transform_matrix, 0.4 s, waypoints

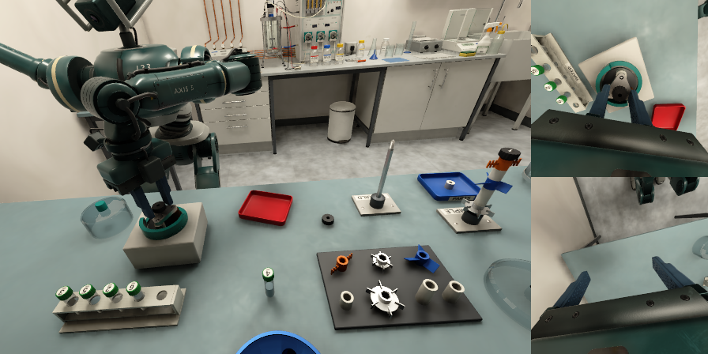R 350 -373 1083, 0 0 -100, 0 100 0, 110. L 559 200 901, 0 0 -100, -83 56 1, 34. Base. Camera 919 426 1203, -82 -2 -57, 2 100 -7
right matrix: -1.000 0.000 0.000 0.350 0.000 1.000 0.001 -0.373 0.000 0.001 -1.000 1.083; gripper: 0.110
left matrix: -0.558 -0.830 -0.003 0.559 -0.830 0.558 0.004 0.200 -0.002 0.005 -1.000 0.901; gripper: 0.034
base: 0.000 0.000 0.000

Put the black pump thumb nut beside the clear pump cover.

right matrix: -1.000 0.000 0.000 0.350 0.000 1.000 0.000 -0.373 0.000 0.000 -1.000 1.083
left matrix: -0.940 -0.341 0.000 0.558 -0.341 0.940 0.004 0.200 -0.002 0.004 -1.000 0.901
